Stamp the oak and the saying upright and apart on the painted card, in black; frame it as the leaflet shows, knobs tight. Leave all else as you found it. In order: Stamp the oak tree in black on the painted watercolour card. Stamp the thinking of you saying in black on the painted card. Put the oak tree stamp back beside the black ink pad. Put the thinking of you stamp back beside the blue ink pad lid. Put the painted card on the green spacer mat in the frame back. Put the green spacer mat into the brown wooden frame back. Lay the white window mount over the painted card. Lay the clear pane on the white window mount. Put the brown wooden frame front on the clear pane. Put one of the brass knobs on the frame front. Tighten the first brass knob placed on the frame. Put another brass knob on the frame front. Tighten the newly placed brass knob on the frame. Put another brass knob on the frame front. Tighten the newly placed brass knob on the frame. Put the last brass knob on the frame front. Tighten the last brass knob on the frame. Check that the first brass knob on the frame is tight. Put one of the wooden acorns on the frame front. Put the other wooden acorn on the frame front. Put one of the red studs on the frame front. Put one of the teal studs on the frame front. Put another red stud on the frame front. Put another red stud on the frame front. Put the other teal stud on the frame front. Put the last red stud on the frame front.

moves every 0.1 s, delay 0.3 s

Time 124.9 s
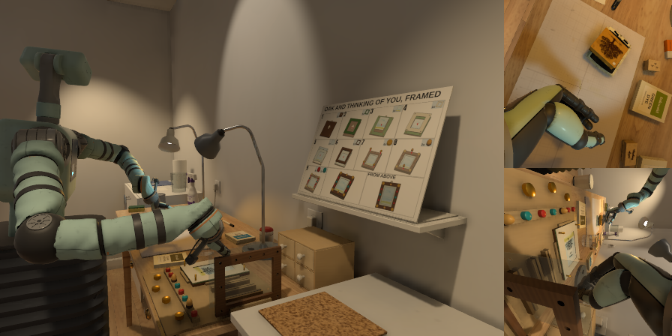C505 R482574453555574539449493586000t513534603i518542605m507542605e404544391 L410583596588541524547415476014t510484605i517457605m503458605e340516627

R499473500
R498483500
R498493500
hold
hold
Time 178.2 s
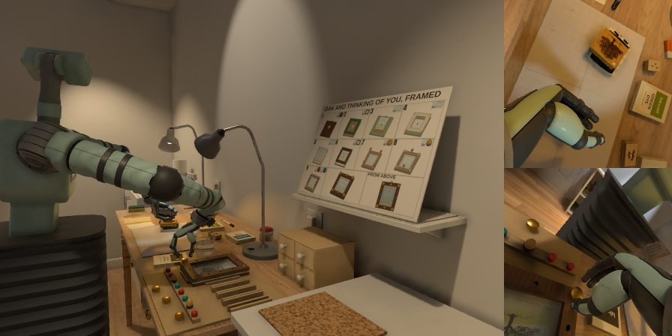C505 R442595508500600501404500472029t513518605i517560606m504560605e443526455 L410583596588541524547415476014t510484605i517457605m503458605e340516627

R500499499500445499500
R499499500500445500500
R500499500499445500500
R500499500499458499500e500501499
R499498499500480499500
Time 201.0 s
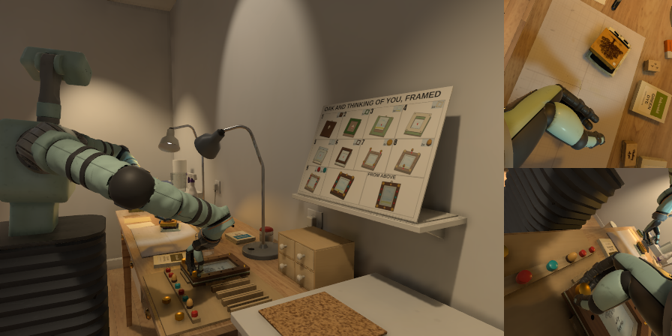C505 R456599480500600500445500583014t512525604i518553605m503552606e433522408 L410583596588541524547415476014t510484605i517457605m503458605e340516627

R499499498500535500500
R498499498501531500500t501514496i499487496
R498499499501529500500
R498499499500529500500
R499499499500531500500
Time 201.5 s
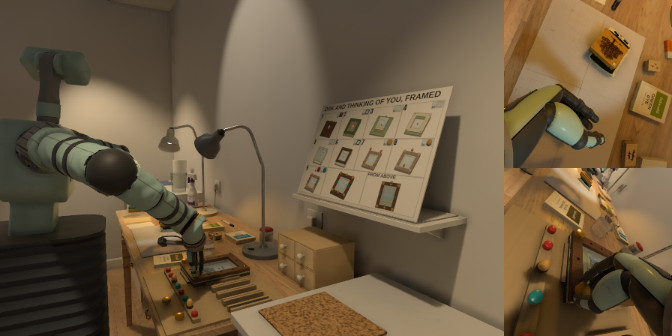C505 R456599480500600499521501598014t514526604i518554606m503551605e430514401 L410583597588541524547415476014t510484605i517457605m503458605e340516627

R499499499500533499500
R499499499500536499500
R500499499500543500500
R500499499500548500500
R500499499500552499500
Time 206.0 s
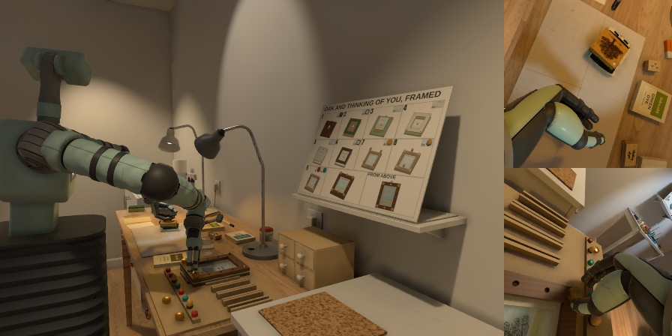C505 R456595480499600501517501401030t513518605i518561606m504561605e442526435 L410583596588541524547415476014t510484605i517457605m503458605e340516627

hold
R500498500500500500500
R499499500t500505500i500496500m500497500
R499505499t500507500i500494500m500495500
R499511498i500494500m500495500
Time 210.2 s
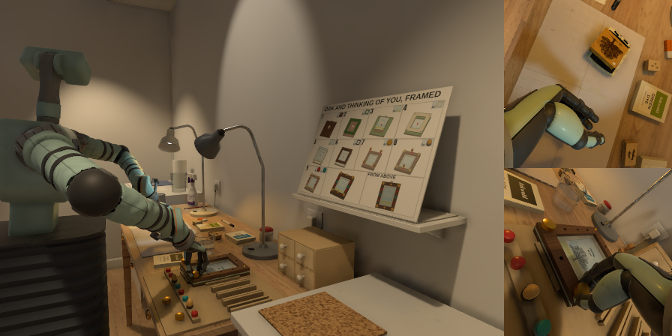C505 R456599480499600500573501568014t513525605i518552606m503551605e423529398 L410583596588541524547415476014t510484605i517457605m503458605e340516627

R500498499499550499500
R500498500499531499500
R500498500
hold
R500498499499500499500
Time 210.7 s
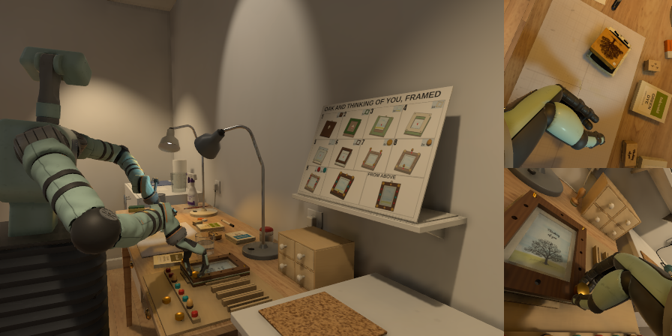C505 R457599480499600501599501487014t514524605i518552606m503550605e419550410 L410583596588541524547415476014t510484605i517457605m503458605e340516627

hold
hold
Rt502514496i499490497m500498499
R500497499t501505499i500497499m500499499
R500496499t500499500i500501500m500501500
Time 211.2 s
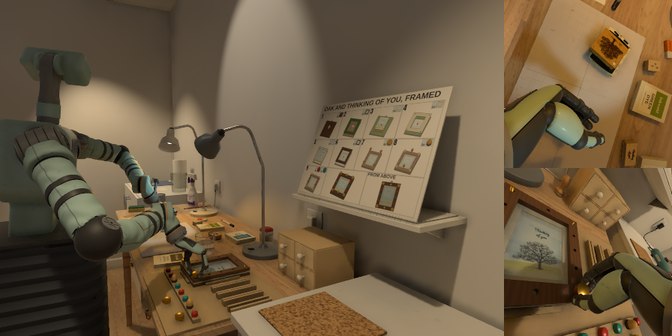C505 R457599480500600500598500483014t513524605i518552606m503550605e419550411 L410583596588541524547415476014t510484605i517457605m503458605e340516627

R499495499500498500500t500499500i500501500m500501500
R499490500500490500500t500499500i500502500m500502500
R499487501500479500500t500499500i500502500m500503500
R499490500500464501500t500496499i500506499m500507500
R499494500500450501500i500507499m500508500
R498496500500444500500t499498499e507451475
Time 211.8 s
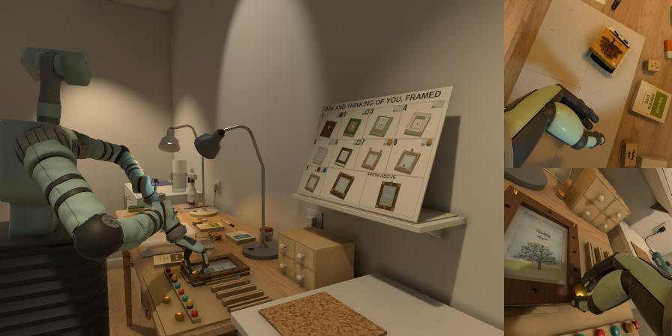C505 R457597481500600500600500494019t513521605i518554606m503552605e420545407 L410583596588541524547415476014t510484605i517457605m503458605e340516627

R498498499501444501500t499500500i500502500
R498498499501450501500
R499497500501456501500
R500498499501461501500e520465514
R501498499501466500500
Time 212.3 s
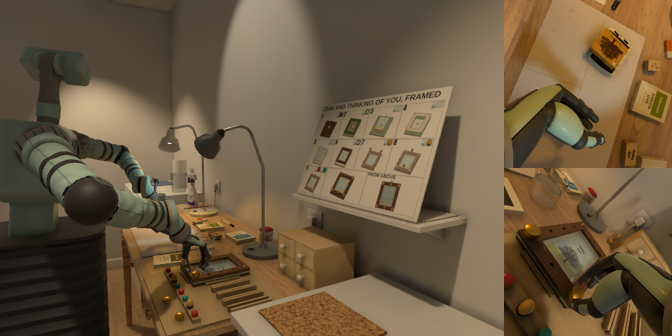C505 R456595480500600498563501578029t513518604i518561605m503560605e425522397 L410583596588541524547415476014t510484605i517457605m503458605e340516627

R501498499500467500500
R499498500500461501500
R498498501501455501500
R498498501501450501500
R498498500500445501500
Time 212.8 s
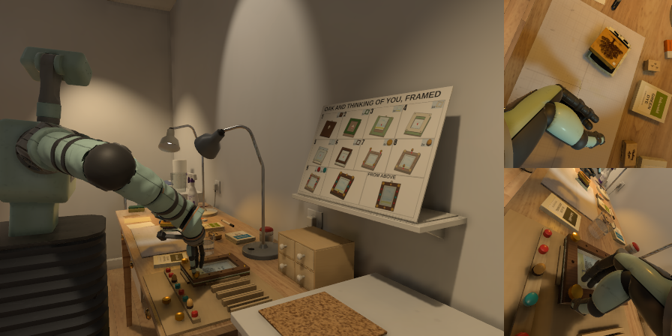C505 R457595480501600498496502600029t513518605i518560605m503560605e432514403 L410583596588541524547415476014t510484605i517457605m503458605e340516627

R499498500499444501500e519510542
R499499500499444500500
R499499500499443500500
R499499500499443500500
R499498500499444499500
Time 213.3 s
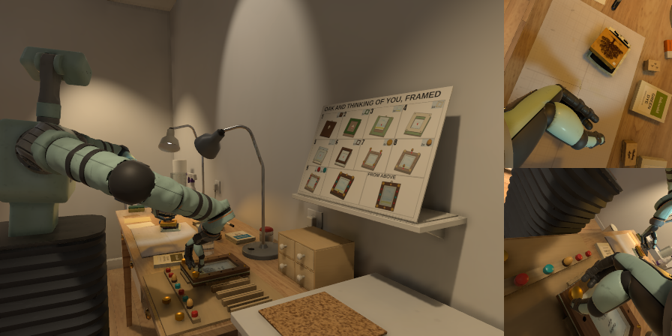C505 R456595480500600501414500550029t513518605i518560605m503560605e439522420 L410583596588541524547415476014t510484605i517457605m503458605e340516627

R500498499498444499500e508497534
R500499499498443499500
R500499499499443498500e503498519
R500498500499443498500
R500498499499443499500
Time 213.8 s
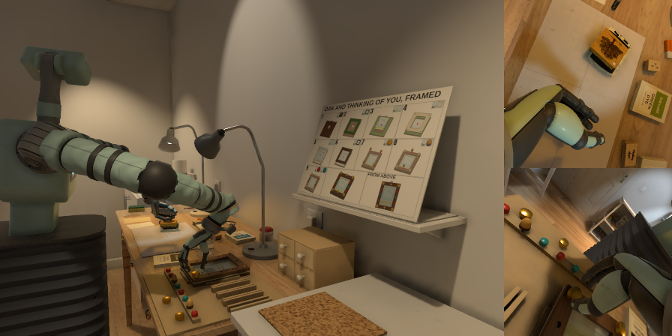C505 R456595480499600501415500447029t513518605i518560605m503560605e444522437 L410583596588541524547415476014t510484605i517457605m503458605e340516627

R500499499499444499500
R500499500499448499500
R500499500500468499500
R499499500500490499500
hold
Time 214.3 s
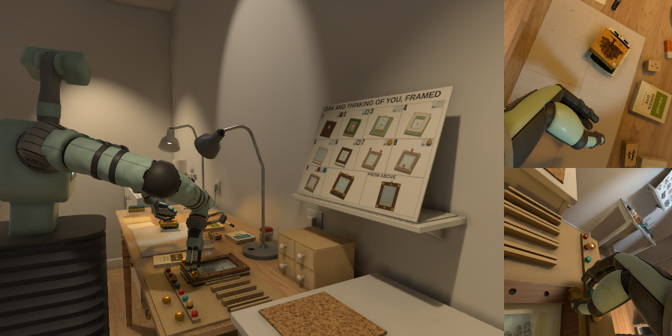C505 R457595480499600500498500400029t513518605i518560605m503560605e443524438 L410583596588541524547415476014t510484605i517457605m503458605e340516627

hold
hold
hold
hold
hold
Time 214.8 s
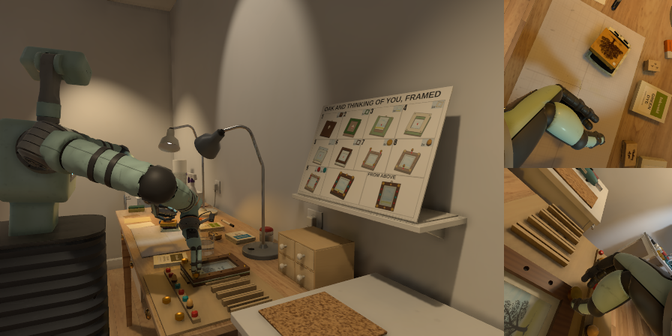C505 R457595480500600500526500403029t513518605i518560605m503560605e442526435 L410583596588541524547415476014t510484605i517457605m503458605e340516627

R499505499t500506500i500495500m500495500
R499511499
R499510499
R499505499501500500500t500499500i500495500m500495500
Rt500499500i500495500m500495500
Rm500495500
Ri499500500m500495500
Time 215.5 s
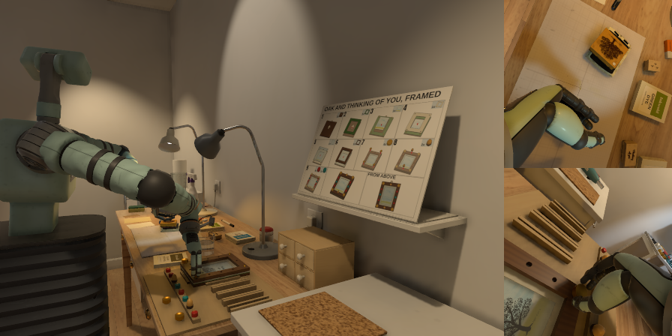C505 R456599480500600500526500403021t513522605i518556605m503556605e441529436 L410583596588541524547415476014t510484605i517457605m503458605e340516627

Rt500504499i499498499m500499499
R499499500t501511498i499494498m501498499
Rt501514496i500491497m501498498
Rt501512497
R499499499500503500500t501512497m500496499
R499499499500523500500m500495499
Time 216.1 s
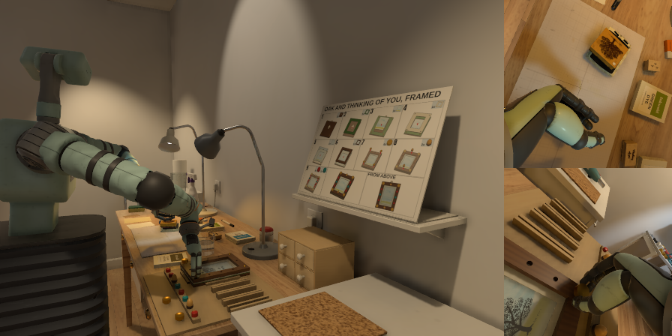C505 R457599480500600500526500403016t513523604i518552605m504552605e441529435 L410583596588541524547415476014t510484605i517457605m503458605e340516627

R499498499500545500500i499492498
R499498499500554500500t501513496
R499498499500555500500t502515496i499490497m500496498
R499498499500555500500t502516495
R499499499501555500500
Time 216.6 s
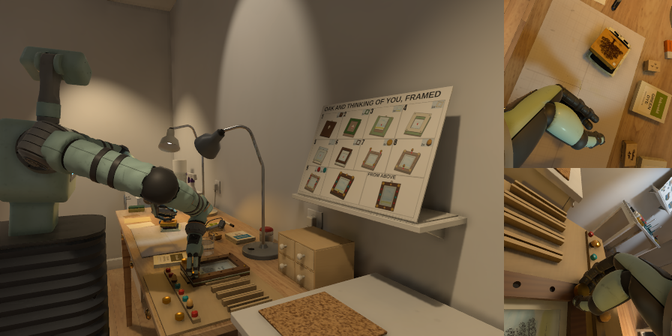C505 R456599480500600500469500405015t512523604i518551605m503551605e443526440 L410583597588541524547415476014t510484605i517457605m503458605e340516627

R499498499501555500500m500495498
R499498499501555500500
R499498499501555500500
R499498499501555500500
R499498499501556500500
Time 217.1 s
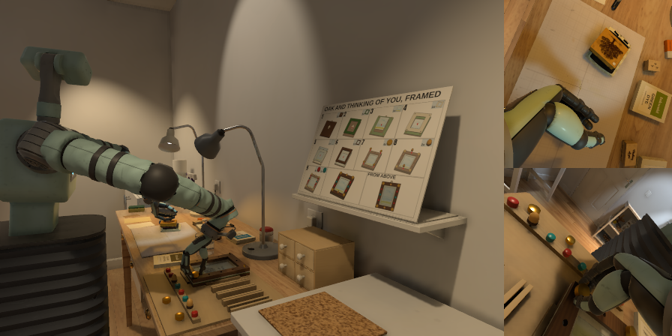C505 R456600480500600500402500481014t511524604i519551605m503551605e442525433 L410583596588541524547415476014t510484605i517457605m503458605e340516627

R500498499501555500500
R500499499501555500500t504515495i498490496
R499498499500555500500e484488463
R499498499500551499500
R500499499501546499500
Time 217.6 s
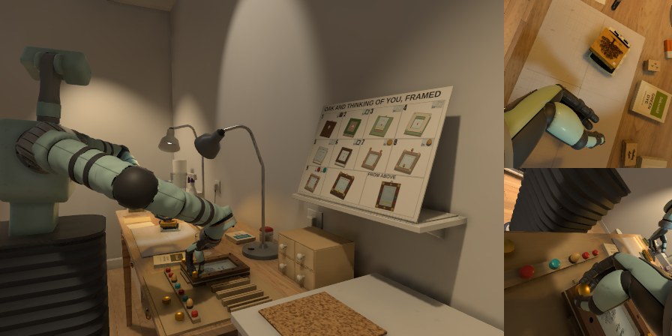C505 R456600481500600500436500577014t512524604i519551605m503551605e435524412 L410583596588541524547415476014t510484605i517457605m503458605e340516627

R499499498501539499500
R499498498500533499500
R498498499500530500500t501514496i500487496
R498498500501528500500
R498498499501528499500
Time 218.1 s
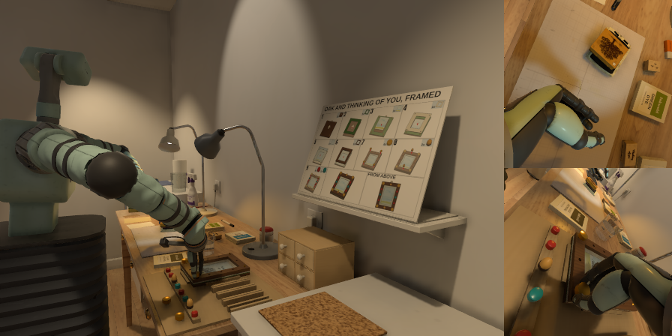C505 R456600480500600499515501599014t514525604i518553605m503551605e431514402 L410583596588541524547415476014t510484605i517457605m503458605e340516627

R498498499500530499500
R499498499499533499500
R500498499499535498500
R500498499500541498500
R500498499500547499500
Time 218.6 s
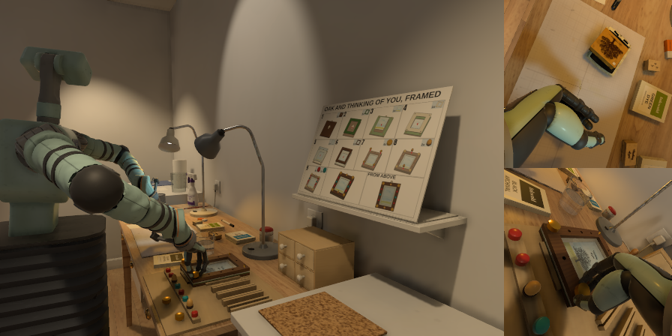C505 R456600481498600500567501574014t513524604i519552605m503550605e424525397 L410583596588541524547415476014t510484605i517457605m503458605e340516627

R500498499499552499500e494544527
R500498499499552499500
R500498500499533498500
R499498500498512498500
hold
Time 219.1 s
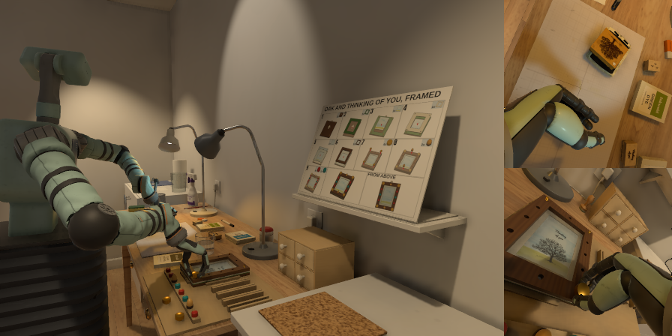C505 R456600480498600502600502493014t513524604i519551605m503550605e419547408 L410583596588541524547415476014t510484605i517457605m503458605e340516627

R500498499
hold
R500498499500500500500
Rt501509498i499494498m501498499
R500497499t500501500i500499500m500499500
R499496499t500499500i500501500m500501500
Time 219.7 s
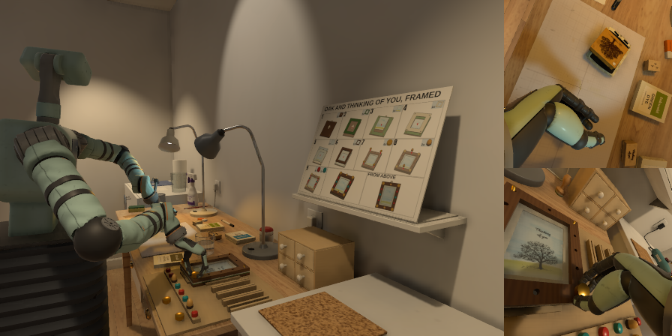C505 R456600480500600500599500483014t512523604i519551605m503550605e419551411 L410583596588541524547415476014t510484605i517457605m503458605e340516627

R499496499t500499500i500502500m500502500
R499494500500496500500t500499500i500502500m500502500
R498489500500487500500t500498500i500502500m500503500
R498488500500473500500t501495500i500507500m500508500
R499492500500457500500t501496500i499506500
R499495500501447500500t501499500e507451470
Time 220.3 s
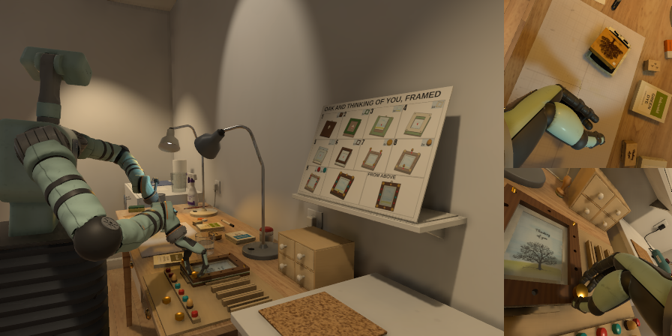C505 R456598480500600500599500488020t512520605i519554606m503552605e419548408 L410583596588541524547415476014t510484605i517457605m503458605e340516627

R499496500501443501500t500501500i499502500e509449478
R498498499501446501500e511454489
R499498499501453500500
R499497500501458501500
R500497500501463501500
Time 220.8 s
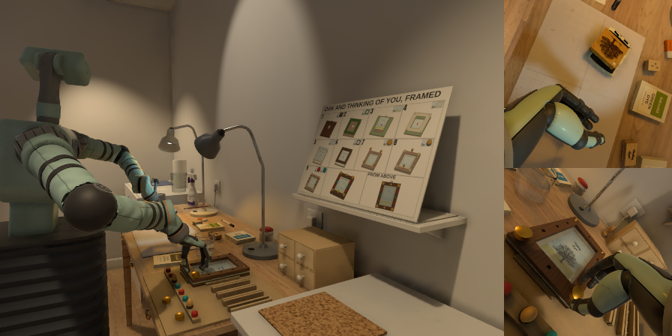C505 R456595481500600499571501570029t513518605i518560606m503560605e424524396 L410583596588541524547415476014t510484605i517457605m503458605e340516627

R502497499501467500500
R501498499501465500500m501500500
R499498500501459501500
R498498501500453501500e511517521
R499498501500448500500
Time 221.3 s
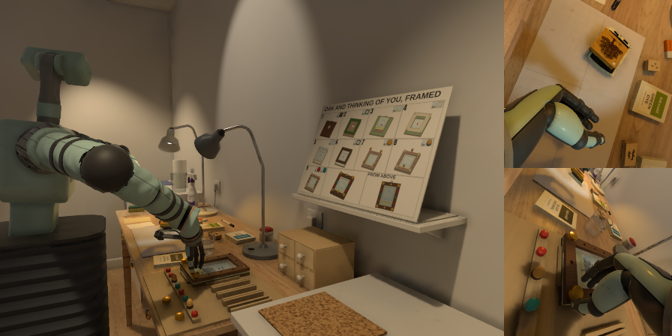C505 R456595480501600499505501600029t513518605i518560606m503560605e431514401 L410583596588541524547415476014t510484605i517457605m503458605e340516627

R499498500500445500500
R499499500500444500500
R499499500499443500500e518505546
R499498500498443500500
R500498499498443499500
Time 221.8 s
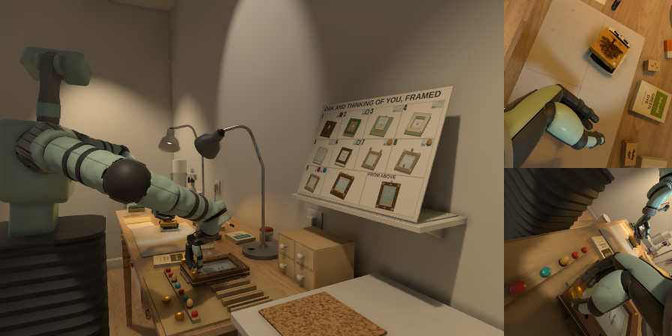C505 R456595480500600501421500561029t513518605i518560606m504560605e438522417 L410583596588541524547415476014t510484605i517457605m503458605e340516627

R500499499499443499500
R500499499499444499500
R500499499499444498500e505497524
R500498500499443498500
R500498500499443498500
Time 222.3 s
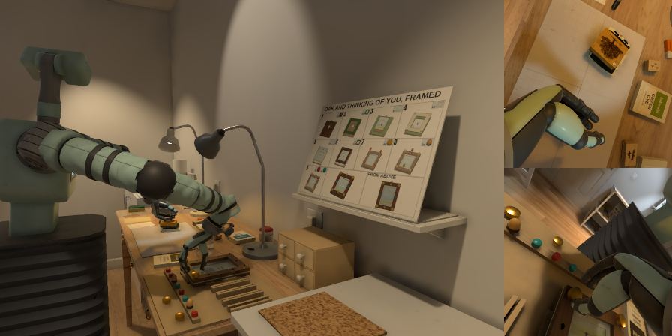C505 R456595480499600502409500458029t513518605i518560606m504560605e443523436 L410583596588541524547415476014t510484605i517457605m503458605e340516627

R500499500499443498500
R500499499499443499500
R500499500500455499500
R500499500500478499500
hold
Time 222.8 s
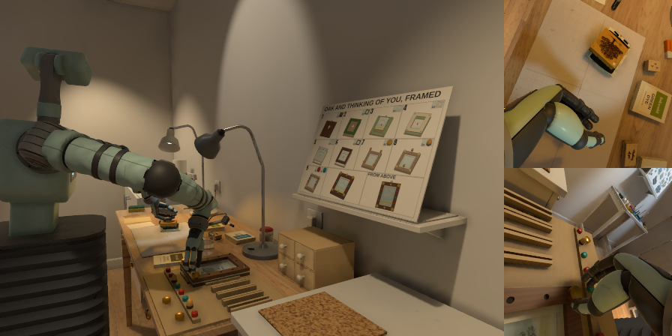C505 R456595480499600501496501400029t513518605i518560606m504560605e443524437 L410583596588541524547415476014t510484605i517457605m503458605e340516627

hold
hold
R499505499500500499500t500506500i500494500m500495500
R499511498t500512500i500488500m500489500
R499509498t500504499i499497499m500499500
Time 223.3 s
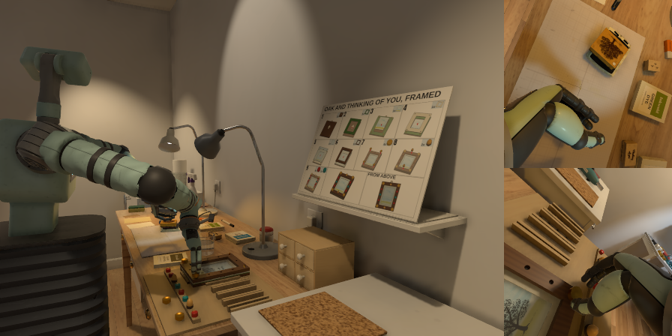C505 R456595480500600500526500404029t513518605i518560606m504560605e442526435 L410583596588541524547415476014t510484605i517457605m503458605e340516627

R500505499t501508498i499496498m500499499
Rt501509497i499497498
Rt501512497i500494499m500496499
Rt501512497i500493499
Rt501513497i500492498
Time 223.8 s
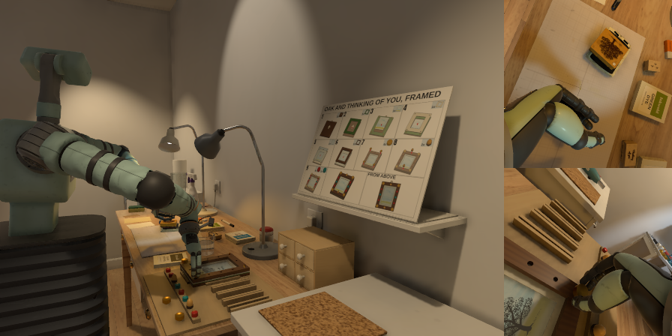C505 R456599480500600500527500404019t513523605i518554605m504555605e441530435 L410583597588541524547415476014t510484605i517457605m503458605e340516627

Rt501514497m500497499
Rt502515496i499492498m500497499
Rt502516495i499492497
R499500498500504500500t502517495i499491497m500496499
R499500498500524500500
R499499497500545500500
R499499498500554500500
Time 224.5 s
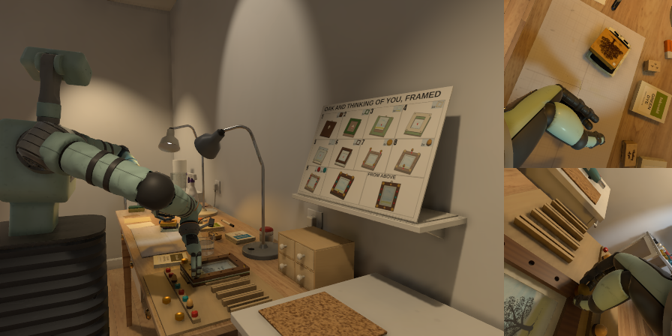C505 R456599480500600500524500403016t512524605i518553605m504553605e441529436 L410583597588541524547415476014t510484605i517457605m503458605e340516627

R499499498500556500500
R499499498500556500500
R499499498501556500500
R499499498501556500500t503518494m500496498
R499499499500557500500
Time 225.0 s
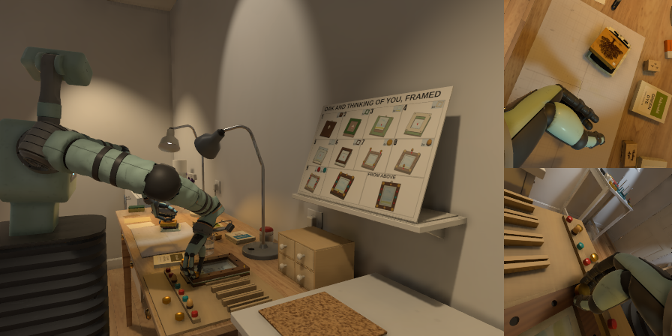C505 R456600480501600500433500425015t512524605i518553605m504552605e443525440 L410583597588541524547415476014t510484605i517457605m503458605e340516627

R499499499500557500500
R499499499501556500500
R499499499502556500500
R499499500501556500500
R499499500501556500500e484492461
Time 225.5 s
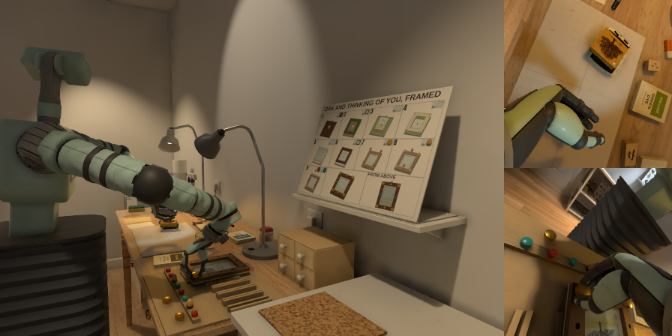C505 R456600480501600499403501523015t512525604i518553605m503553605e440525425 L410583596588541524547415476014t510484605i517457605m503458605e340516627

R500499500502555500500
R500499500502552500500
R500499500501547500500t503516495i500489497
R500499499501541500500
R500499499501535499500
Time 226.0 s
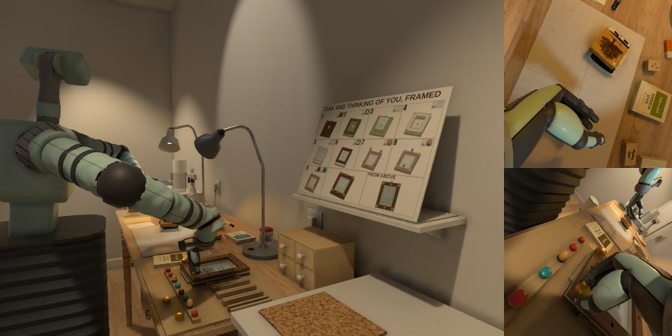C505 R456600480501600499471501596015t512526604i518554605m503553605e432520405 L410583596588541524547415476014t510484605i517457605m503458605e340516627

R499499500501530500500
R499499500501529500500
R499499500501530500500
R499498500501530499500
R500499500500532499500
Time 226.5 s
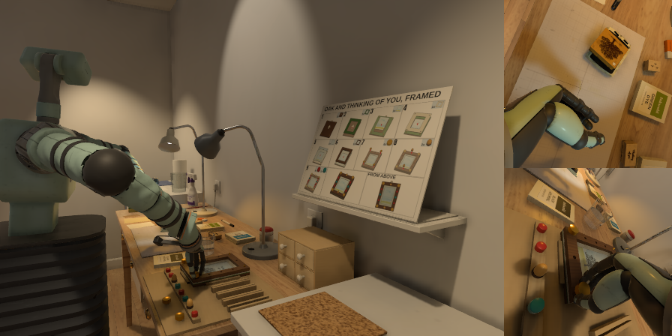C505 R456600480500600499536501593014t512526604i519553605m503553605e429517400 L410583596588541524547415476014t510484605i517457605m503458605e340516627

R501499500500536499500
R501498500500542499500e491534508
R500499500500548499500
R500499499500552499500
R501498499500552499500e492546535
